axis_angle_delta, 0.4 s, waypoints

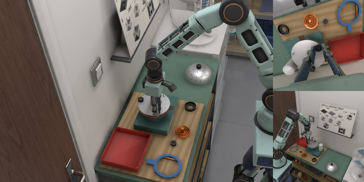R 501 -52 1006, 0 0 -100, 11 99 0, 25. Base. Camera 257 1007 2188, 21 -68 -70, -97 -22 -8

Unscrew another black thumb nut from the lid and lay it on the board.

position: 0.0 0.0 0.0; rotation: 0.00 0.00 -1.00 2.0; gripper: 3.6
